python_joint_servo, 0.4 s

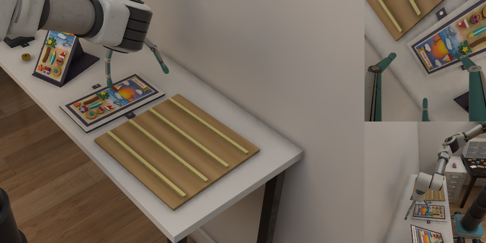R joints 60 -5 -98 70 50 -74 -39, 563 195 61, 22 1 -97, -54 84 -11, 175, tips 0 -96 200, 83 48 199, -83 48 200. Torso joints 533. Base. Camera -70 -912 925, 45 62 -65, 81 -59 0
arm.servo_j([1.050, -0.096, -1.708, 1.220, 0.868, -1.292, -0.682])
arm.gripper.move(0.175)
arm.move_thumb(0.000, -0.096, 0.200)
arm.move_index(0.083, 0.048, 0.199)
arm.move_middle(-0.083, 0.048, 0.200)
torso.move(0.533)
base.move(0.000, 0.000, 0.000)

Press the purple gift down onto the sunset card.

arm.servo_j([1.049, -0.137, -1.700, 1.056, 0.899, -1.219, -0.787])
arm.move_middle(-0.084, 0.048, 0.199)
